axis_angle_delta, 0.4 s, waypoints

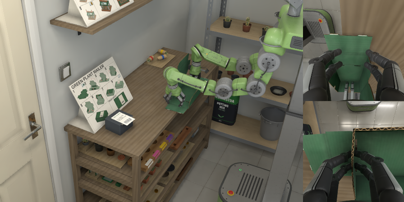R 560 -115 16, 1 -3 -100, 0 100 -3, 0, tips 18 -7 145, 18 6 145, -18 7 145, -18 -7 146. L 574 188 43, 0 -35 -94, 100 1 -1, 59, tips 18 37 147, 18 -37 147, -18 -37 147, -18 37 147. Base. Camera -121 1999 1306, 36 -76 -55, -90 -44 2

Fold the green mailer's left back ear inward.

right position: -0.3 0.1 -1.8; rotation: 0.52 0.84 0.18 1.1; thumb: 0.1 1.0 -0.5; index: 0.0 -1.4 -0.6; middle: 0.0 -1.5 -0.7; ring: 0.0 1.8 -0.9
left position: 1.8 -2.5 -0.5; rotation: 0.69 -0.26 -0.68 0.5; gripper: 6.0; thumb: 0.0 0.0 0.0; index: 0.0 0.0 0.0; middle: 0.0 0.0 0.0; ring: 0.0 0.0 0.0
base: 0.0 0.0 0.0
